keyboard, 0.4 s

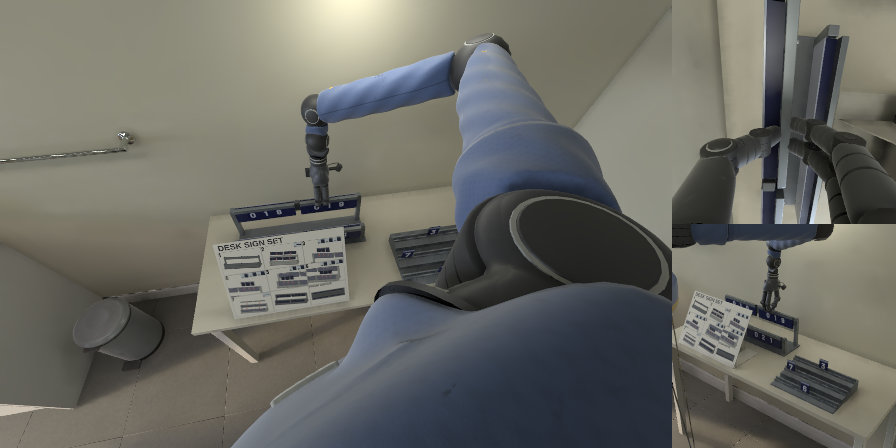R -62 762 717, 0 100 -6, 17 -6 -98, 6, tips 0 -14 175, 15 15 178, -15 15 178. Base. Head -41 52. Camera 953, 0 79 61, 100 0 0

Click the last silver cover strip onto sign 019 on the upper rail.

> x1 thumb 0 -34 19 index 0 28 13 middle 0 26 13
